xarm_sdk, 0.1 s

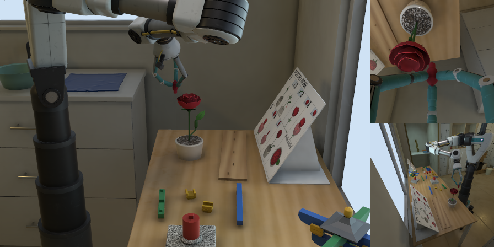R 410 63 271, 32 45 -83, -45 85 28, 14, tips 0 -14 199, 12 7 199, -12 7 198. Base. Camera -98 -1296 699, 35 86 -37, 93 -37 -1
arm.set_servo_cartesian([409.8, 62.6, 271.1, 161.5, 28.3, -160.8])
arm.set_gripper_position(70)
arm.move_thumb(0.0, -13.6, 198.6)
arm.move_index(11.5, 6.7, 198.7)
arm.move_middle(-11.9, 6.9, 198.5)
base.move(0.0, 0.0, 0.0)

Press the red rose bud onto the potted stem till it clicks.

arm.set_servo_cartesian([445.2, 48.2, 289.0, 161.9, 28.1, -163.6])
arm.set_gripper_position(0)
arm.move_thumb(0.0, -10.8, 197.7)
arm.move_index(7.7, 4.3, 197.4)
arm.move_middle(-8.2, 4.7, 197.3)
base.move(0.0, -0.1, 0.0)
